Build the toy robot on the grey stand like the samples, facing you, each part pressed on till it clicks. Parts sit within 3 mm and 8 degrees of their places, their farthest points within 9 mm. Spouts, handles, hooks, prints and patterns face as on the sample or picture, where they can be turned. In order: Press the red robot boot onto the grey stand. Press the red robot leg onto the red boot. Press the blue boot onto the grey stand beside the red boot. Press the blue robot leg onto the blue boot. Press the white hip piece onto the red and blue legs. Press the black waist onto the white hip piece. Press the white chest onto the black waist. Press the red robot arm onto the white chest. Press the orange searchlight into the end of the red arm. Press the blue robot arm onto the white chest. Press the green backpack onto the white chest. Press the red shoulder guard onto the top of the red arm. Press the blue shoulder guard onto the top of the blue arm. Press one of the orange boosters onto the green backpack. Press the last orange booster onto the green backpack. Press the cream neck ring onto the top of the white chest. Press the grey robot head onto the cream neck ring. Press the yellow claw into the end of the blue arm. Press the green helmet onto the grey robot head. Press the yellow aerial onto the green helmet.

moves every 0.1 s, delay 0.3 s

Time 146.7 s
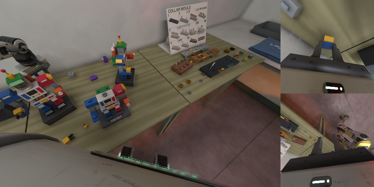C554 R628534294479598500497500400033e628510230 L363603351481598509459500409031e380530276 E512554

L544482486499480500500
L545482486500481499500
L545482486500481499500
L545481486499481499500e504495511
L545482486499481499500e505495513
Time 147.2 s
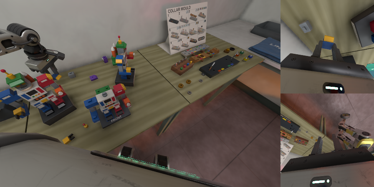C554 R628533295479598501495500400033e628510230 L386592343479598502494500400031e379528274 E512554

L546483486500481500500e507496515
L545483486500480500500e510497517
Re500500501 L545483487500480500500e511495519
L546484486500481499500
L546485486500481499500
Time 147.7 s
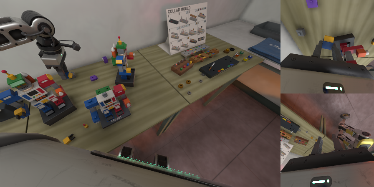C554 R628534295479598501495500400033e628511230 L411583336480598494528500404031e381527279 E512554

L546485486500481499500
L547486486499480500500
L547487486499480500500
L547487486500481500500e523490523
L547487486500481499500
